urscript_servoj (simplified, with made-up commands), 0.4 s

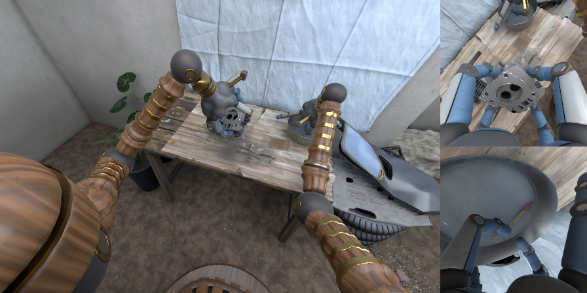R joints -15 48 15 76 -9 -92 -7, 946 -144 40, 50 5 -86, 86 10 50, 21, tips 0 -20 163, 146 0 158, 0 20 163, -145 0 158. L joints 48 55 -53 129 64 -104 136, 654 160 206, 44 -38 -81, -24 -92 30, 86, tips 0 51 178, 49 -1 178, 1 -55 178, -59 -1 179. Torso joints 17. Camera 113 28 641, 64 23 -73, 33 -94 0
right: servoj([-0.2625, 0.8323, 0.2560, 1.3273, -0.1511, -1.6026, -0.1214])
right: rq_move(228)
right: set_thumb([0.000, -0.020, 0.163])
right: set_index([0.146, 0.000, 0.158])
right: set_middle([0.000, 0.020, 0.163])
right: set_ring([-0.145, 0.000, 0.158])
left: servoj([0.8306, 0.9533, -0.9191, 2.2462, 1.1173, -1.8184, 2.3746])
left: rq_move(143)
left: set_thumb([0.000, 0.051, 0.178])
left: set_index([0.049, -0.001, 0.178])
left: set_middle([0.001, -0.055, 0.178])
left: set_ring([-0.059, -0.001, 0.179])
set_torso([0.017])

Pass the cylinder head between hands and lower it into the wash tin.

right: servoj([-0.2586, 0.8970, 0.2403, 1.4124, -0.1621, -1.7521, -0.1291])
right: rq_move(227)
right: set_middle([0.000, 0.021, 0.163])
right: set_ring([-0.146, 0.000, 0.158])
left: servoj([0.8302, 0.9568, -0.9164, 2.2485, 1.1198, -1.8205, 2.3770])
left: rq_move(163)
left: set_thumb([-0.001, 0.031, 0.171])
left: set_index([0.028, 0.001, 0.171])
left: set_middle([-0.011, -0.016, 0.162])
left: set_ring([-0.017, -0.014, 0.163])
